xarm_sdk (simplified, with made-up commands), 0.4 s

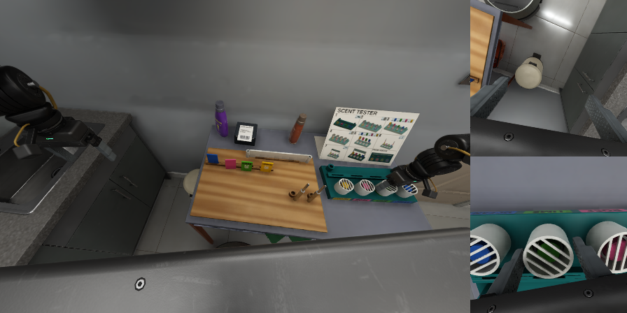R 356 -692 72, 1 0 -100, -8 100 0, 67. L 414 394 337, 0 0 -100, 4 100 0, 110. Base. Camera 122 -6 711, 57 -4 -82, -8 -100 0
right.set_servo_cartesian([356.4, -691.9, 71.8, 180.0, 0.5, -175.5])
right.set_gripper_position(517)
left.set_servo_cartesian([414.3, 394.4, 337.4, 179.9, 0.0, 177.5])
left.set_gripper_position(850)
base.move(0.0, 0.0, 0.0)

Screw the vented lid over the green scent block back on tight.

right.set_servo_cartesian([355.2, -692.3, 71.7, 180.0, 0.3, -172.6])
right.set_gripper_position(366)
left.set_servo_cartesian([414.6, 394.6, 337.4, 179.9, 0.0, 177.5])
